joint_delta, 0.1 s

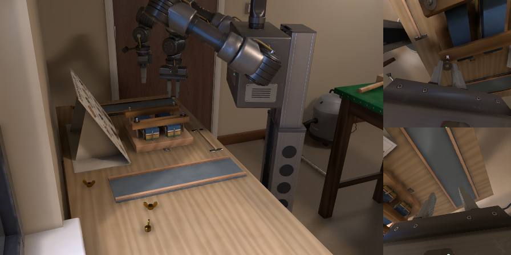R joints 118 28 -118 106 -70 20 -18, 519 -223 150, 0 0 -100, 5 -100 0, 56. L joints 120 -3 -105 117 -61 19 112, 372 -13 146, 0 0 -100, 99 -17 0, 21. Torso joints 718. Base. Camera 335 1434 661, -3 -91 -42, -100 2 2

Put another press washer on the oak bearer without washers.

R500501500500500500500500 L495494498498501494502479 B500500500
